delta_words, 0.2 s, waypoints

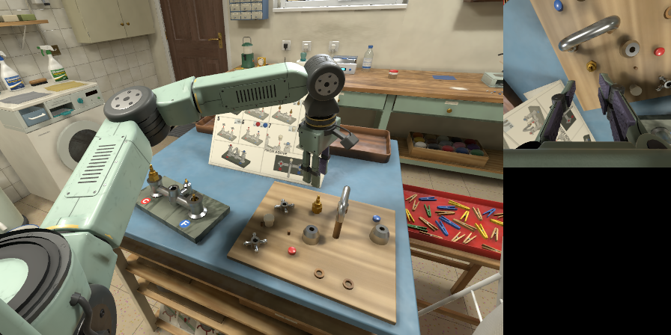R 154 364 511, 10 99 12, -72 15 -68, 40. Base. Camera 508, -2 56 83, 100 4 0

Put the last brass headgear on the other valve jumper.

R right 9 down 40 near 4 tipnear 6 ccw 1 tipleft 5 B500500500
